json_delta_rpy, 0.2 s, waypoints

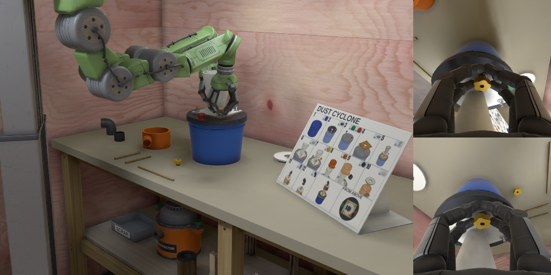R 550 133 209, -2 21 -98, -99 -11 0, 0, tips 18 -9 142, 18 3 140, -18 21 146, -18 -20 146. L 561 319 208, 3 -21 -98, 99 14 0, 0, tips 18 9 141, 18 -3 140, -18 -20 146, -18 21 146. Base. Camera 109 -1577 594, 21 94 -27, 98 -22 0

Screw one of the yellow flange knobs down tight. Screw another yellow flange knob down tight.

{"right": {"position": {"x": -7.0, "y": 0.1, "z": 0.1}, "rotation": {"roll": -0.1, "pitch": 0.0, "yaw": -23.0}, "thumb": {"thumb_x": 0.0, "thumb_y": 10.0, "thumb_z": -5.0}, "index": {"index_x": 0.0, "index_y": -15.0, "index_z": -9.0}, "middle": {"middle_x": 0.0, "middle_y": -34.0, "middle_z": -17.0}, "ring": {"ring_x": 0.0, "ring_y": 33.0, "ring_z": -17.0}}, "left": {"position": {"x": 7.2, "y": -0.3, "z": 0.8}, "rotation": {"roll": -0.1, "pitch": 0.0, "yaw": -24.0}, "thumb": {"thumb_x": 0.0, "thumb_y": -10.0, "thumb_z": -5.0}, "index": {"index_x": 0.0, "index_y": 14.0, "index_z": -8.0}, "middle": {"middle_x": 0.0, "middle_y": 34.0, "middle_z": -17.0}, "ring": {"ring_x": 0.0, "ring_y": -32.0, "ring_z": -16.0}}, "base": {"forward": 0.1, "left": 0.1, "turn_left": 0.0}}
